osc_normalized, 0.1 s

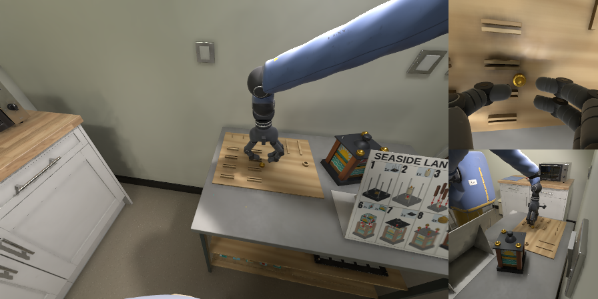R 706 31 55, 2 -15 -99, 16 -98 15, 33, tips 0 -29 159, 15 27 161, -15 27 160. Base. Camera 135 24 610, 70 23 -68, 32 -95 0

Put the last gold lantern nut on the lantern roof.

[-0.002, 0.002, -0.012, 0.053, 0.008, 0.001, 0.57, 0.000, 0.000, 0.000, 0.000, 0.000, 0.000, 0.000, 0.000, 0.000, 0.000, 0.000, 0.000]
